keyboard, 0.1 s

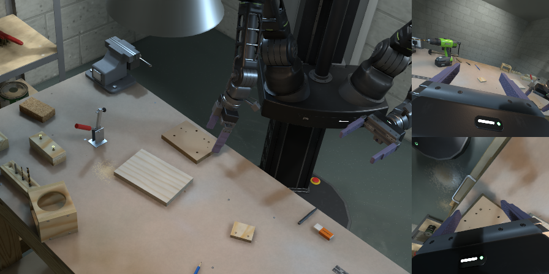R 153 1307 1503, -27 96 -3, 15 1 -99, 110. L 558 1113 1287, -77 7 -63, -63 -7 77, 110. Camera 1349, 6 66 75, 100 -10 0

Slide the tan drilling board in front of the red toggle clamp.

R> a3 f8 w1
